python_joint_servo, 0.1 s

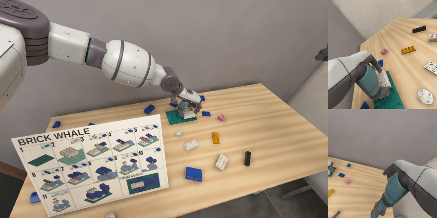R joints 90 69 -29 118 -109 95 -144, 655 -397 404, 0 0 -100, 100 0 0, 119, tips 21 -14 152, 30 130 154, 6 130 155. L joints 128 29 -124 97 96 -22 -3, 741 -26 46, 1 -1 -100, -41 91 -2, 36, tips 21 -20 153, 21 -97 154, 9 -55 79. Torso joints 403. Base. Head 11 46. Camera 226 15 594, 68 13 -72, 19 -98 0
right.servo_j([1.570, 1.205, -0.503, 2.059, -1.902, 1.662, -2.507])
right.gripper.move(0.119)
right.move_thumb(0.021, -0.014, 0.152)
right.move_index(0.030, 0.130, 0.154)
right.move_middle(0.006, 0.130, 0.155)
left.servo_j([2.236, 0.511, -2.160, 1.687, 1.677, -0.384, -0.053])
left.gripper.move(0.036)
left.move_thumb(0.021, -0.020, 0.153)
left.move_index(0.021, -0.097, 0.154)
left.move_middle(0.009, -0.055, 0.079)
torso.move(0.403)
base.move(0.000, 0.000, 0.000)
head.move(0.189, 0.807)

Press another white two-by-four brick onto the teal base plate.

left.servo_j([2.233, 0.511, -2.155, 1.682, 1.689, -0.393, -0.066])
left.gripper.move(0.021)
left.move_thumb(0.023, -0.049, 0.147)
left.move_index(0.025, -0.068, 0.148)
head.move(0.186, 0.808)
